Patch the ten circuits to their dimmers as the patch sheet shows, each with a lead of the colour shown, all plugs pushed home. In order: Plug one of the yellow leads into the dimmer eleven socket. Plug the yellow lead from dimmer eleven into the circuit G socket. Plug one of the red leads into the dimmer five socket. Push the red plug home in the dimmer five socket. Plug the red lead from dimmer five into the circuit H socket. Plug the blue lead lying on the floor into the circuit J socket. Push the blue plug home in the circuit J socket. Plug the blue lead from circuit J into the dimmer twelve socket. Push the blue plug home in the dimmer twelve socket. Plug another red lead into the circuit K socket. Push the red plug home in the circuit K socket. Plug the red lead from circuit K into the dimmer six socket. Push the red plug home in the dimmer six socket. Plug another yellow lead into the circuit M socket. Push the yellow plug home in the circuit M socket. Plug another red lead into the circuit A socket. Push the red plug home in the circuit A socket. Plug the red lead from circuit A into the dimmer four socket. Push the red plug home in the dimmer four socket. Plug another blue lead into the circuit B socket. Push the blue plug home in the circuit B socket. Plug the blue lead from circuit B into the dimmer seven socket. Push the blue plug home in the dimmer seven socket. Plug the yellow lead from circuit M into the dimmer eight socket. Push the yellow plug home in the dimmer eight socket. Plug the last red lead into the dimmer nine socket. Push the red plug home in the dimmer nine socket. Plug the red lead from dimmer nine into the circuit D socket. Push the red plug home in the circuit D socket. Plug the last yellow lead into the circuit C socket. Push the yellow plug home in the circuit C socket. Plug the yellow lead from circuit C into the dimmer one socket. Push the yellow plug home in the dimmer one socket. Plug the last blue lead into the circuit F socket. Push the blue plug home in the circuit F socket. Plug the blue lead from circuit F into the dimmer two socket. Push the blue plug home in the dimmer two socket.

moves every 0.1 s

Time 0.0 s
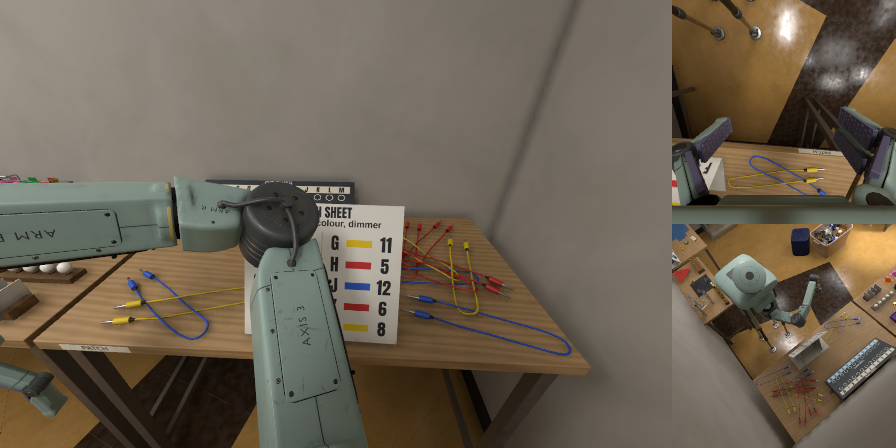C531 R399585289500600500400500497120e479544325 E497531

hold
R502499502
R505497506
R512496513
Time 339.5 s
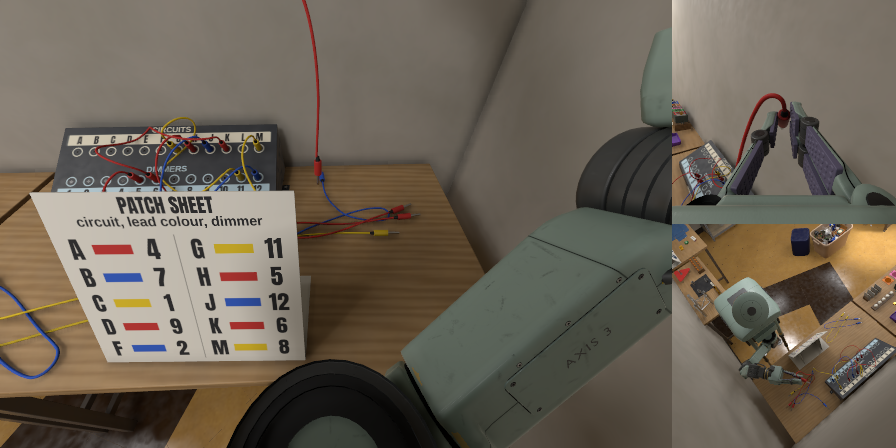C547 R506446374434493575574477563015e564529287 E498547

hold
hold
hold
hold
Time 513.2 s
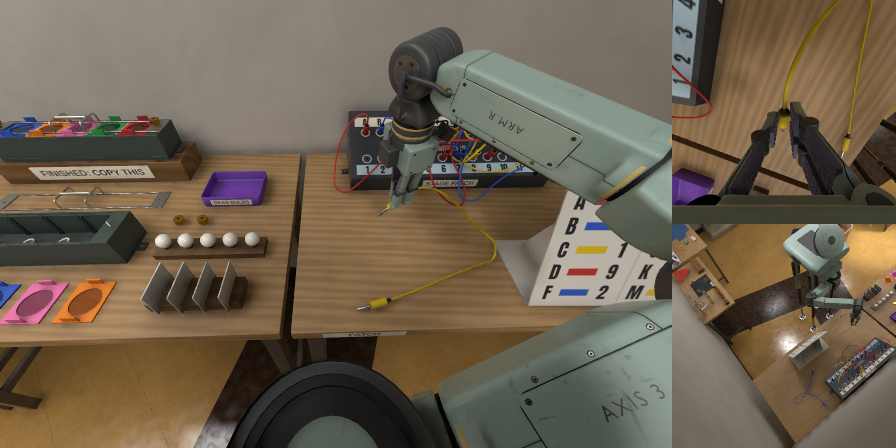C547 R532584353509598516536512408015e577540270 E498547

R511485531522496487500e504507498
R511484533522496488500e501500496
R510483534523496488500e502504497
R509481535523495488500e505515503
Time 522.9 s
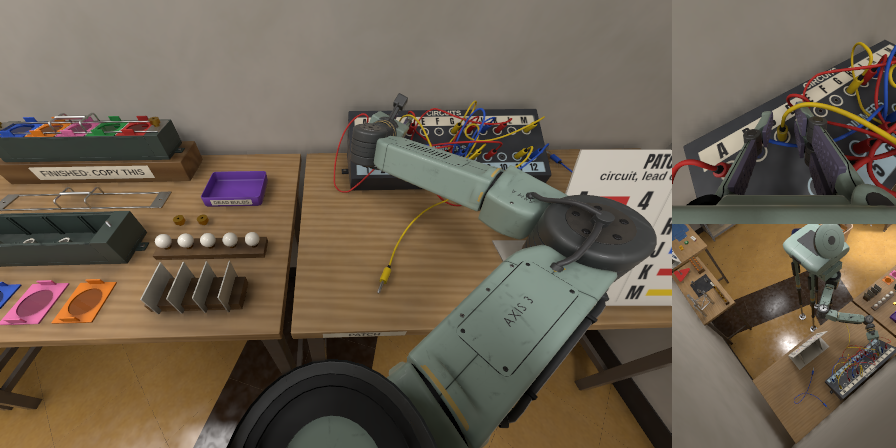C547 R544579422546521586582526450028e571559298 E498547

R490495480
R487492471499499500500e506488486
R490489466493496502500
R494487468486491504500
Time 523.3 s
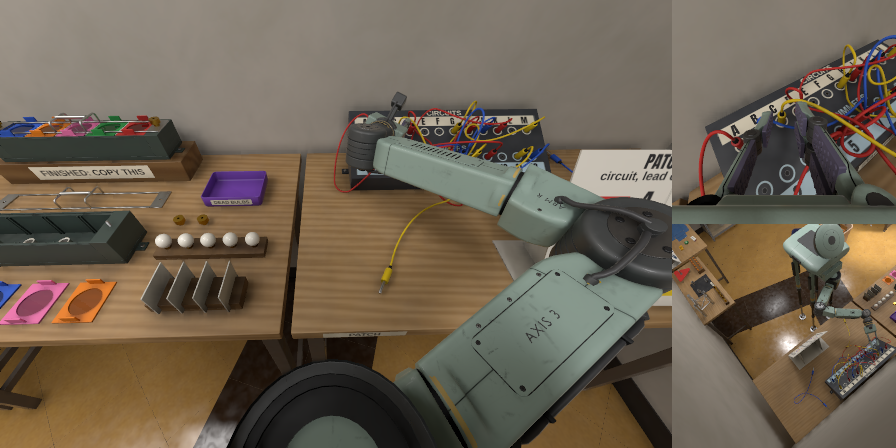C547 R539575409541528587584525452029e574554291 E498547

R497488472481487505500
R499489476478485505500
R498490477478484506500e508493474
R498491477479484507500e508503482
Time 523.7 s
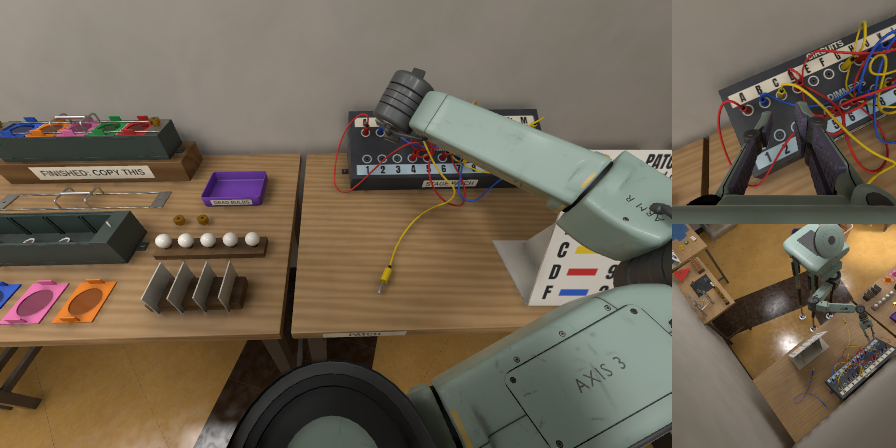C547 R538570398519557580592519465029e578546277 E498547

R498492475479483507500e505501486
R497491472479483507500e503499490
R496492468479483507500
R497495464478484507500
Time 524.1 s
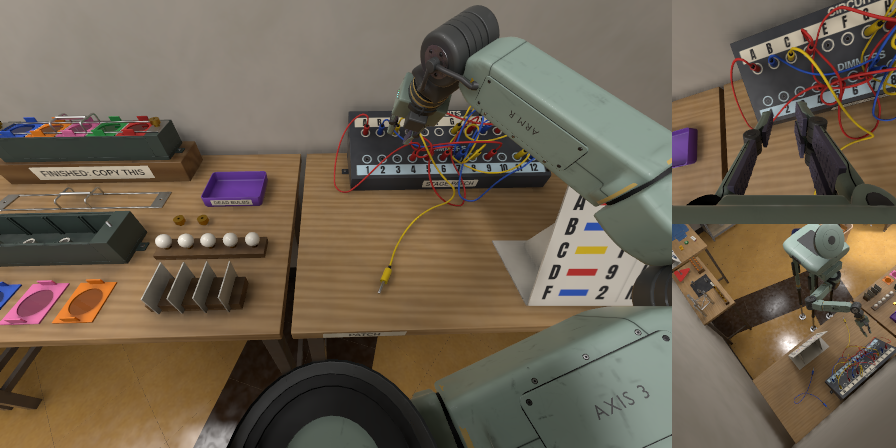C547 R536567385494580560596521482029e579547272 E498547

R496498461477487506500
R495500459476489505500
R494503457475493502500
R495507458474498498500
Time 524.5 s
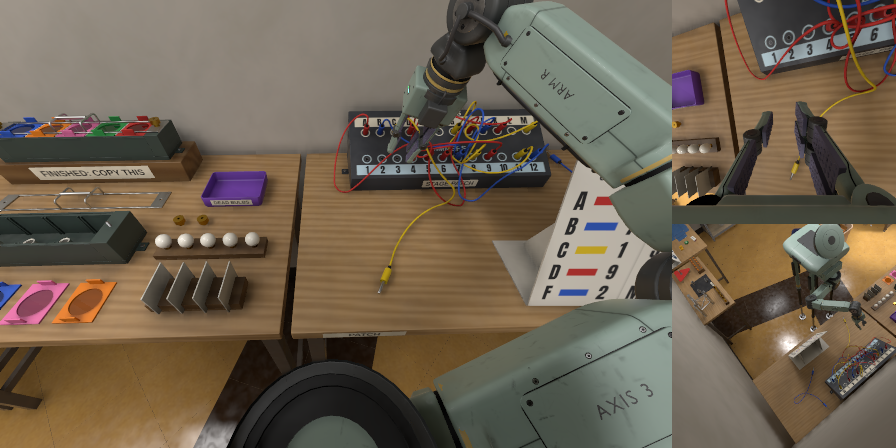C547 R533568366483595528597521487029e578544272 E498547

R496510460474503495500
R496512464475506494500
R496515467475509493500
R497517471476511492500
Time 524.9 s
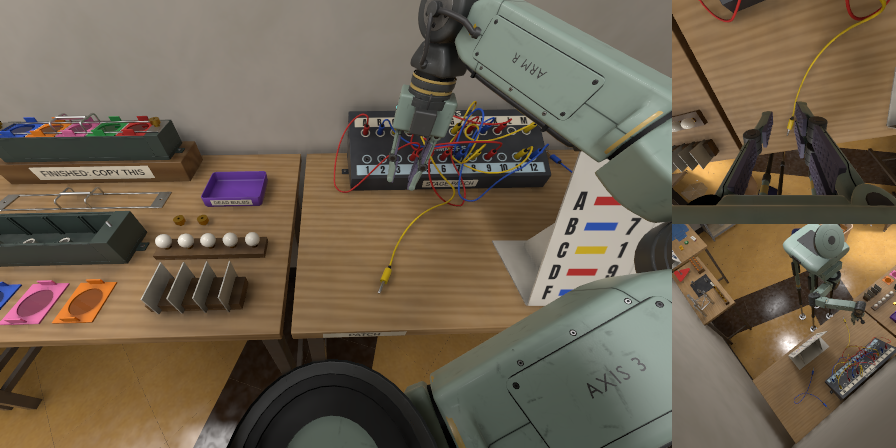C547 R531574351493599493596505472029e574536276 E498547

R497521471476512492500
R497526471478513493500
R496534472481512495500
R497539477486509497500
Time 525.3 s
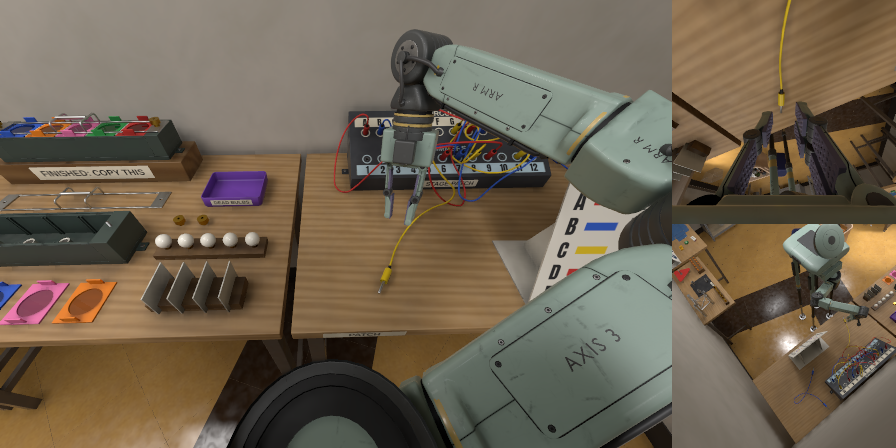C547 R530586339497593464589486457029e571535280 E498547

R498537485492505498500
R499531492497502499500
R499522496
R500514498
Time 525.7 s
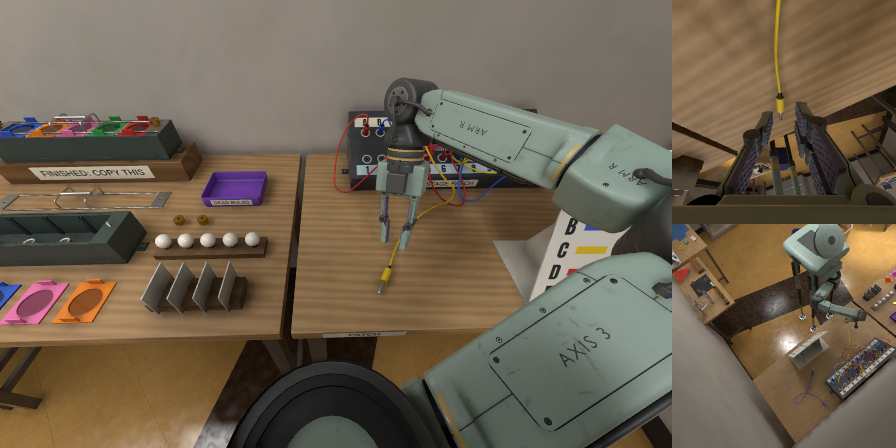C547 R529599335497591459588483455029e573539280 E498547

R500509500
R500504501
R500501500
hold
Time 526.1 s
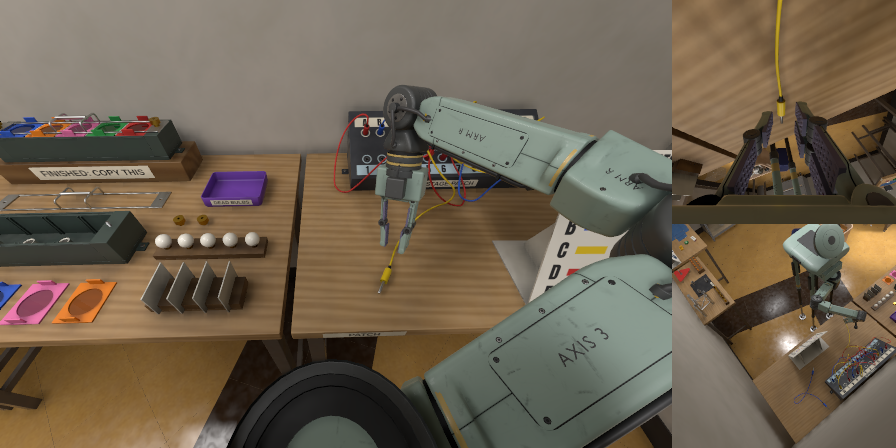C547 R529600335497591460588483455029e574540281 E498547

hold
hold
R499503498496501500500
R498507495492501499500
R497510494488502499500
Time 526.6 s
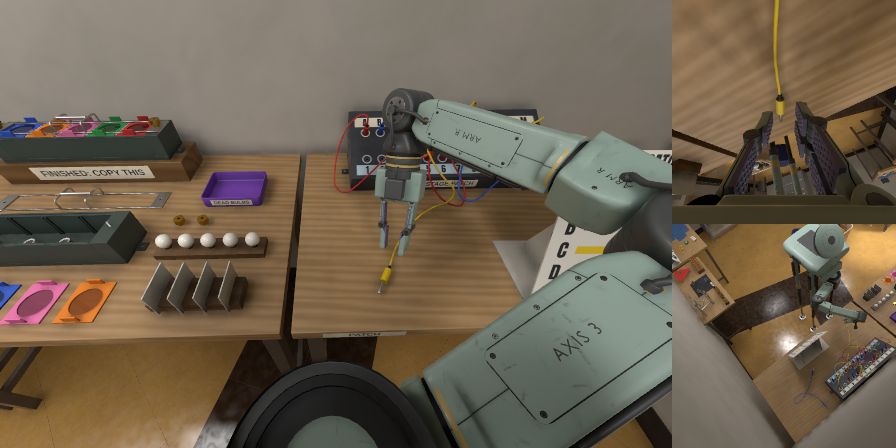C547 R529602334497589454587480455029e573541283 E498547

R497510493485502499500
R497512493484502499500
R497515494486502499500
R497520494491501500500
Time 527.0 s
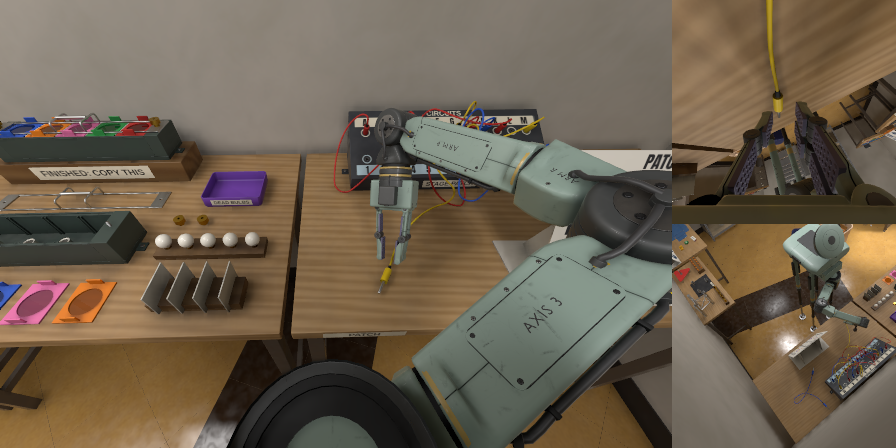C547 R527606332496578438585470457029e571546291 E498547

R497522494
R498518495
R499512498
R499505499500500500500
